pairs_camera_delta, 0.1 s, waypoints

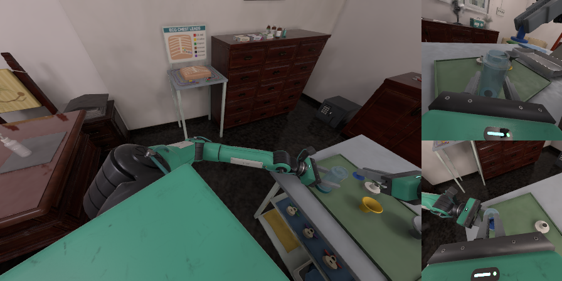R 492 100 448, -12 -11 99, 99 -11 11, 12. L 481 152 556, 95 31 -7, -27 67 -69, 51. Base. Camera 579, 0 -71 -71

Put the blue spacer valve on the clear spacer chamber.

R: position x=-5 y=+7 z=+0 rotation rx=-0.1 ry=-0.4 rz=+0.0 grip=-12 | L: position x=+0 y=+1 z=+1 rotation rx=+0.0 ry=-0.3 rz=+0.0 grip=-10 | base forward=+0 left=+1 turn_left=+0.0
